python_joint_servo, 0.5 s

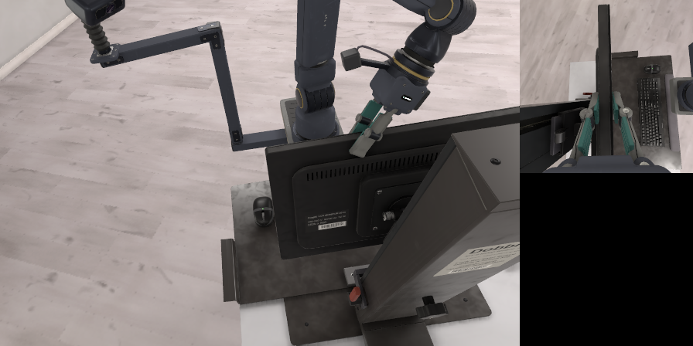R joints -10 -1 13 96 -32 91 -65, 433 9 509, 13 -52 -84, -99 -3 -13, 19. Camera 881 -149 959, -67 -2 -74, 9 99 -11
arm.servo_j([-0.183, -0.019, 0.224, 1.682, -0.553, 1.581, -1.138])
arm.gripper.move(0.019)

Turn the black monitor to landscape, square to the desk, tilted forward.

arm.servo_j([-0.193, -0.031, 0.238, 1.692, -0.560, 1.581, -1.118])
arm.gripper.move(0.052)
